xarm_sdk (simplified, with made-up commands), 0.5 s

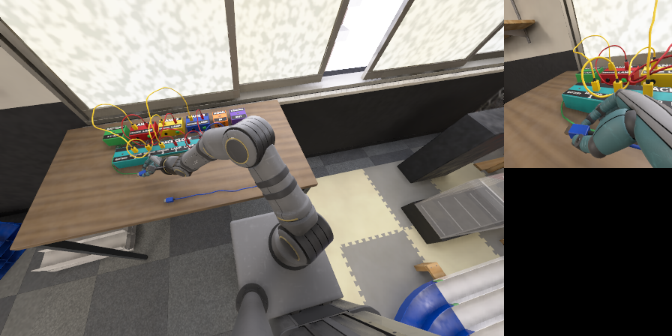R 423 484 58, -19 82 -53, 97 22 0, 4, tips 13 28 104, 13 52 105, 6 37 54. Base. Camera 7 145 624, 52 -11 -85, -21 -98 0
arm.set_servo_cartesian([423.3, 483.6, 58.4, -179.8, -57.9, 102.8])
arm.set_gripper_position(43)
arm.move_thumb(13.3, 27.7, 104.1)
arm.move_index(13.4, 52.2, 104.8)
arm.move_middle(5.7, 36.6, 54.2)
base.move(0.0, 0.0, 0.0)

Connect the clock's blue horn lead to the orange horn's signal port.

arm.set_servo_cartesian([412.5, 446.1, 66.5, -179.9, -56.4, 109.9])
arm.set_gripper_position(0)
arm.move_thumb(13.7, 34.5, 102.2)
arm.move_index(14.0, 46.3, 102.9)
arm.move_middle(5.6, 36.6, 54.6)
base.move(0.0, -0.1, 0.0)
